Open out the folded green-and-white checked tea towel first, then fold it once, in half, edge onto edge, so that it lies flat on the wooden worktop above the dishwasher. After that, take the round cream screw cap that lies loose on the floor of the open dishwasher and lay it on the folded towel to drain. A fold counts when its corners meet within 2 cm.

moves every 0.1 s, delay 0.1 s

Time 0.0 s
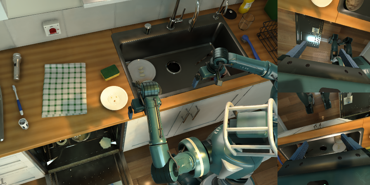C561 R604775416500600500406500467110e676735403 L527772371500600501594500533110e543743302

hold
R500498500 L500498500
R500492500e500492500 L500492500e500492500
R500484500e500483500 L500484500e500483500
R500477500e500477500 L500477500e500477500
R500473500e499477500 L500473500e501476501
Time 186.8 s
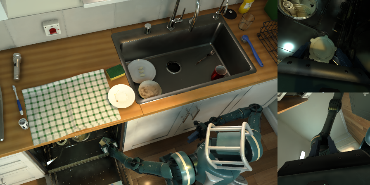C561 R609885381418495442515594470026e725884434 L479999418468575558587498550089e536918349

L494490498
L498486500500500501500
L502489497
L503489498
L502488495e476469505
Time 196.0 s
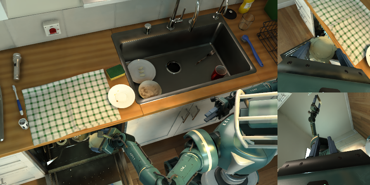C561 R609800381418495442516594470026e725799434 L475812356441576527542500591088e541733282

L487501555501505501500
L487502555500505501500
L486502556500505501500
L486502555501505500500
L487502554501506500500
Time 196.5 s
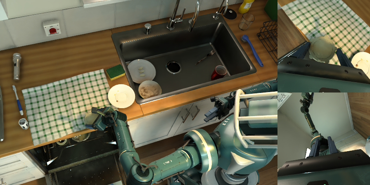C561 R609800381418495442516594470026e725799434 L468813382443576532549501587088e520747296

L488504552500506501500
L488508545500504501500
L489513538
L491517533
L493519529
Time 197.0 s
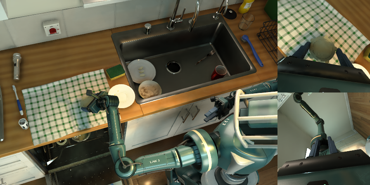C561 R609800381418495442516594470026e725799434 L460817408446576536555500583088e509784314

L495518521
L497515513
L499512507
L500509503
L500505500
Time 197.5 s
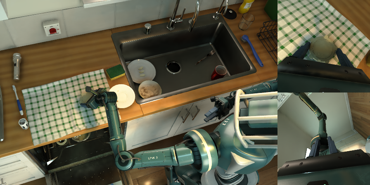C561 R609800381418495442516594470026e726799434 L458825416445575536555500583088e510798325

L500502499
hold
hold
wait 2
L500502500500501500517
hold
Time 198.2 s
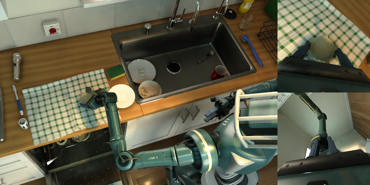C561 R609800381418495442515594470026e725799434 L458826415445575537555500583089e510798325

L500500500500500500500
hold
L502495500
L503488498
L504482497
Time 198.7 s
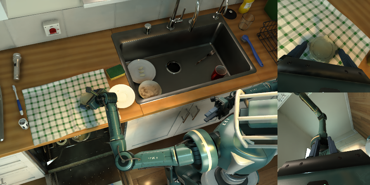C561 R609800381418495442516594470026e725799434 L459826415445575537556500583105e510798324

L505480496
L507480496
L509481494
L515481489
L523480482
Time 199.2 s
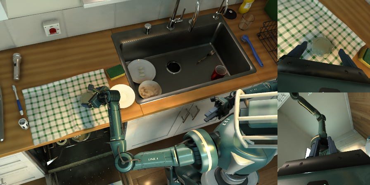C561 R609800381418495442516594470026e725799434 L462816413445575537556500583105e509794322

L530479477
L534479475
L535480476e507432470
L536480476e513434473
L535481474
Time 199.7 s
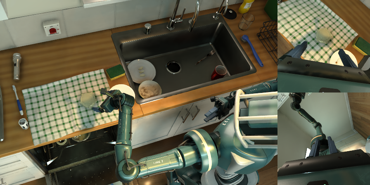C561 R609800381418495442515594470026e725799434 L479805402445575537556500583105e510770308

L535482474
L535481474
L535481475500500499500
L527485480
L514492490
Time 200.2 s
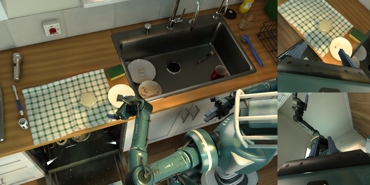C561 R609800381419495442515594470026e725799434 L498795389445575537556500583105e520749295

hold
hold
hold
hold
hold
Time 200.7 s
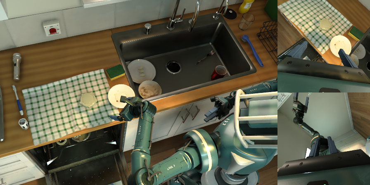C561 R609800381418495442516594470026e725799434 L500794388445575537556500583105e522747293

hold
hold
hold
hold
hold
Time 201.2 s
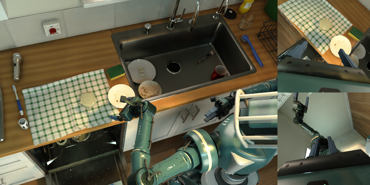C561 R609800381418495442516594470026e725799434 L500794388445575537556500583105e522747293

done
